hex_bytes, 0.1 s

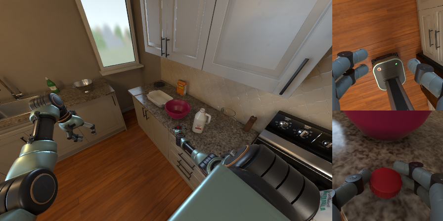R 120 756 694, 7 41 91, 98 -18 1, 34, tips 0 -31 146, 12 16 145, -12 25 147. L -427 482 379, 13 98 13, 92 -17 36, 53, tips 0 36 146, 12 -34 147, -12 -34 146. Camera 797, 0 63 78, 100 0 0

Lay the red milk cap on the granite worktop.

7B47F881E800800800D8C8008008008008008008008008008037FD80280080080095D800800800800800800800800800
